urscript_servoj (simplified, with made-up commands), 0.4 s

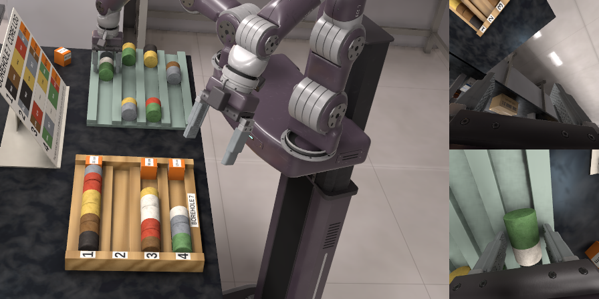R joints 69 78 2 57 0 42 40, 247 -683 890, 0 0 -100, 94 -33 0, 61. L joints 19 -5 -5 126 0 41 0, 379 297 1294, 37 13 -92, -32 95 0, 94. Torso joints 842. Base. Camera 922 1259 2080, -42 -70 -58, -89 43 13
right: servoj([1.2082, 1.3641, 0.0428, 0.9903, -0.0010, 0.7410, 0.7046])
right: rq_move(88)
left: servoj([0.3334, -0.0954, -0.0886, 2.2035, 0.0030, 0.7181, -0.0061])
left: rq_move(0)
set_torso([0.842])
set_base([0.000, 0.000, 0.0000])

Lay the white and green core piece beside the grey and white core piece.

right: servoj([1.2085, 1.3715, 0.0406, 0.9822, -0.0012, 0.7455, 0.7044])
right: rq_move(164)
left: servoj([0.3315, -0.0957, -0.0888, 2.2034, 0.0018, 0.7187, -0.0034])
